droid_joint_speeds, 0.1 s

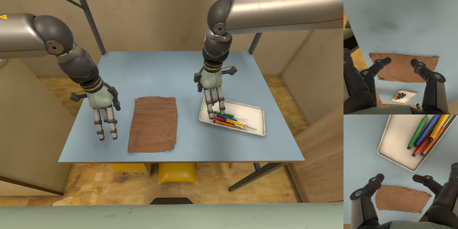R joints 114 24 -119 98 -70 19 -35, 543 -139 96, -1 -2 -100, -96 -28 1, 63, tips 0 -48 145, 23 102 129, 0 33 134, -23 102 129. L joints 116 49 -118 119 -67 14 -21, 465 207 93, 0 -14 -99, 100 0 0, 43, tips 0 32 145, 23 -103 129, 0 -29 147, -23 -103 129. Torso joints 677. Base. Camera 127 0 573, 57 -1 -82, -1 -100 0

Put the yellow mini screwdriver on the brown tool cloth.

[-0.01, 0.11, 0.02, 0.03, -0.06, 0.02, 0.19, 0.63, 0.000, 0.025, -0.034, 0.000, 0.000, 0.000, 0.000, -0.033, -0.003, 0.000, 0.000, 0.000, 0.00, 0.00, 0.00, 0.00, 0.00, 0.00, 0.00, 0.65, 0.000, 0.000, 0.000, 0.000, 0.000, 0.000, 0.000, 0.000, 0.000, 0.000, 0.000, 0.000, -0.001, 0.000, 0.000, 0.00]
